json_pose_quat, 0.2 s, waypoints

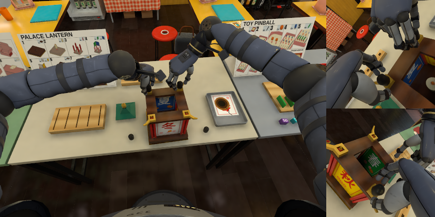R 559 -69 220, 0 0 -100, -47 88 0, 37, tips 15 21 124, 24 73 126, 7 73 125, -10 40 66, -22 39 60. L 540 60 220, 0 -1 -100, -95 31 0, 38, tips 15 -21 124, 24 -73 126, 6 -74 126, -10 -40 66, -21 -40 59. Base. Head 0 56. Camera 121 0 692, 56 0 -83, 0 -100 0
{"right": {"position": [0.559, -0.069, 0.220], "rotation": [0.001, -0.242, 0.970, 0.002], "gripper": 0.037, "thumb": [0.015, 0.021, 0.124], "index": [0.024, 0.073, 0.126], "middle": [0.007, 0.073, 0.125], "ring": [-0.010, 0.040, 0.066], "little": [-0.022, 0.039, 0.060]}, "left": {"position": [0.540, 0.060, 0.220], "rotation": [0.002, 0.586, -0.810, 0.002], "gripper": 0.038, "thumb": [0.015, -0.021, 0.124], "index": [0.024, -0.073, 0.126], "middle": [0.006, -0.074, 0.126], "ring": [-0.010, -0.040, 0.066], "little": [-0.021, -0.040, 0.059]}, "base": [0.000, 0.000, 0.000], "head": [-0.002, 0.978]}

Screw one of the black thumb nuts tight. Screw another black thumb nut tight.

{"right": {"position": [0.558, -0.069, 0.219], "rotation": [-0.001, -0.463, 0.886, -0.002], "gripper": 0.033, "thumb": [0.015, 0.023, 0.124], "index": [0.024, 0.071, 0.126], "middle": [0.007, 0.072, 0.125], "little": [-0.021, 0.039, 0.060]}, "left": {"position": [0.542, 0.059, 0.219], "rotation": [0.001, 0.760, -0.650, 0.001], "gripper": 0.033, "thumb": [0.015, -0.023, 0.124], "index": [0.024, -0.070, 0.126], "middle": [0.007, -0.071, 0.125], "little": [-0.021, -0.039, 0.059]}}
